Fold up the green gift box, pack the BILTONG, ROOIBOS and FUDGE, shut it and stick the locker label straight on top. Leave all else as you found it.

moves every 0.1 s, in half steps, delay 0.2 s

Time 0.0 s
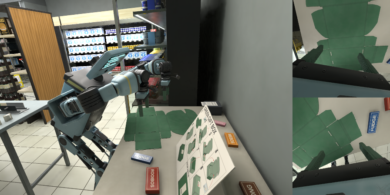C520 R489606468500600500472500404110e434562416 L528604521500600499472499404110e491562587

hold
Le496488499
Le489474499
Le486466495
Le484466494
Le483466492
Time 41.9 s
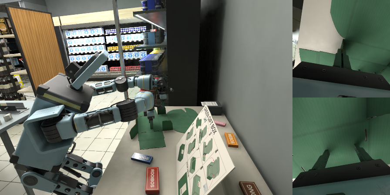C520 R497652502501600500509500400079e470585431 L524637546501600500508500400002e447581551

L491492506504498474500e460448564
L487492505504498468500e453450568
L483492506504498466500e452458564
L481494505504498466500e455472559
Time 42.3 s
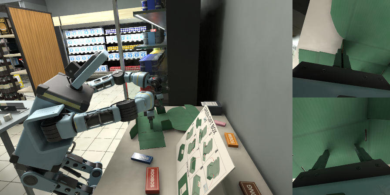C520 R497652502501600500509500400079e470585431 L521636546518598502509500400002e439571567

L481496505504498466500e458490556
L480500503504498466500e460502553
L480504503502500468500e466508546
L478508503502500468500e467508541
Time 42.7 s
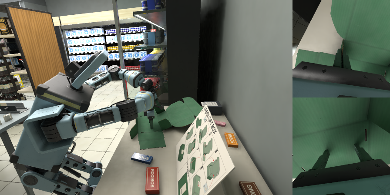C520 R497652502501600500510500400079e470585431 L517634545544590504509500400002e429565580

L478512502502498468500e474524537
L475516500502498475500e480536534
L467522500500500500500e486520520
L457532501496500526500
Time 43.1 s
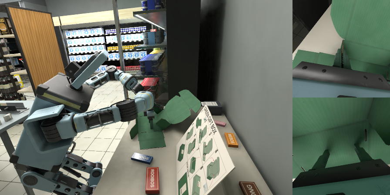C520 R497652502501600500510500400079e470585431 L513633545567574506509500400002e422567590

L450542498496498540500
L450550498497498544500
L456556499496498542500
L463556499497498538500
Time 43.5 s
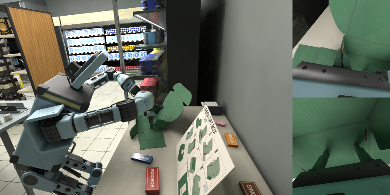C520 R497652502501600500510500400079e470585431 L506634544563577505509500400003e419569593

L475550500499498529500
L488540503499500521500
L497532503
L501528504
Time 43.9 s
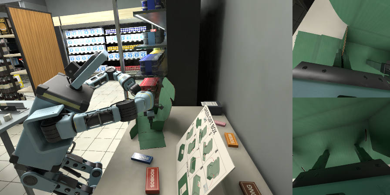C520 R497652502501600500510500400079e470585432 L498640544547588505510500400002e420568592

hold
hold
L500530498501500498500
L494536493501500487500
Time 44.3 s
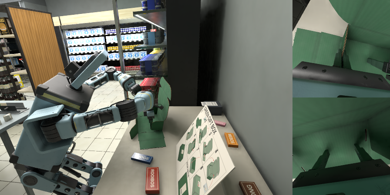C520 R497652502501600500510500400079e470585432 L497641544544590504509500400002e421568591

L493538496501500487500
R500522500500502502460 L495536497500502492500e502512501
R496486499500502502460 L497530497500502498500
R491442498500500502460
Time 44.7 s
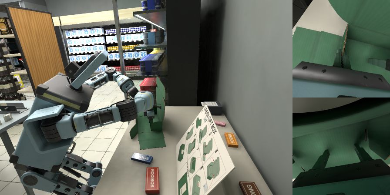C520 R497652502501600500510500400079e470585431 L496643543553584506511501401003e420570593

R491404498500500500460
R482402492500500500460
R465426474500500500468
R447452452
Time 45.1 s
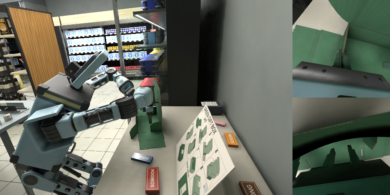C520 R495640502500600500510500400032e470578430 L496644543556583506511500401002e419570594

R435476438e503468421
R429490433e499470422
R427496432
R427498432
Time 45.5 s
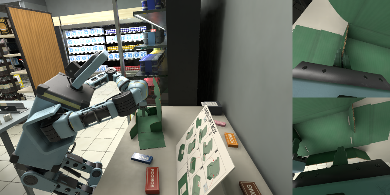C520 R484628493501600500510500400000e470569417 L496644543556583506511500401002e419570594

R427506432
R432518437
R454552458e499514465
R478586479
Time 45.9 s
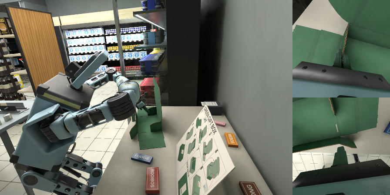C520 R468628477501600500510500400000e469566400 L496644543556583506511500401002e419570594

R494600491
R505596495
R530558480
R559514462e494508458
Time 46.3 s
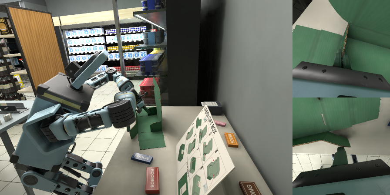C520 R461643471500600500509500400000e471573396 L496644543556583506511500401002e419570594

R570494468e492496467
R571494486e497498486
R568494508
R566492525
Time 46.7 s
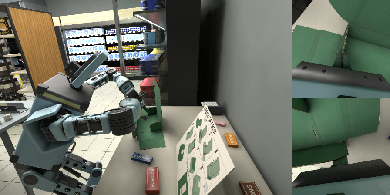C520 R471650465500600500510500400000e470577390 L496644543556583506511500401002e419570594

R556496542504500499500
R545498555508500498500
R528500563511500501500
R513500567512500507500
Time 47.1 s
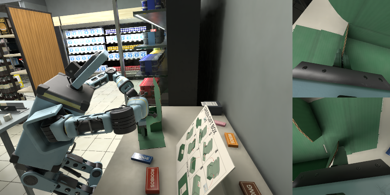C520 R484648468500600500510500400000e471578395 L496644543556583506511500401002e419570593

R496502565509500512500
R479506563504500517500
R464506554496500516500e500502558
R457506544490500509500e498496556
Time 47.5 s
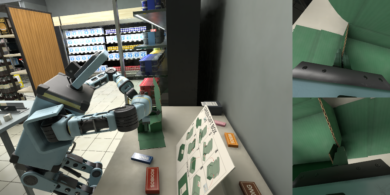C520 R488648484495600508509509401000e473582405 L496644543556583506511500401002e419570594

R473504525493500504500e499500535
R494498508497500503500e499498511
R510464499
R519428501500498498500
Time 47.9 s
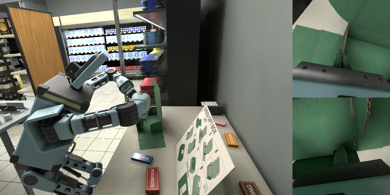C520 R480649493487599504509505401000e473582416 L496644543556583506511500401002e419570593

R519406501496500484500
R506402500494500475500
R470434495495500481500
R440476490e492466485
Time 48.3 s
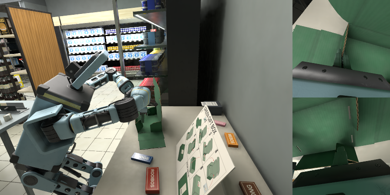C520 R483635493491600502509503400000e472575417 L496644543556583506511500401002e419570594

R448496490e495478487
R472500495e498492492
R491502498
hold
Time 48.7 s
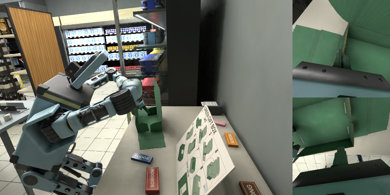C520 R474626492500600500509500400000e469565415 L496644543556583506511500401002e419570594

R502502500
hold
hold
hold
hold
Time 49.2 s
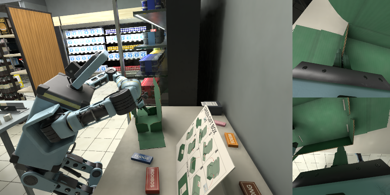C520 R472626491500600500509500400000e470566414 L496644543556583506511500401002e419570594

hold
R500500500
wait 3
R475510500
R452524500500502500500
R465544501
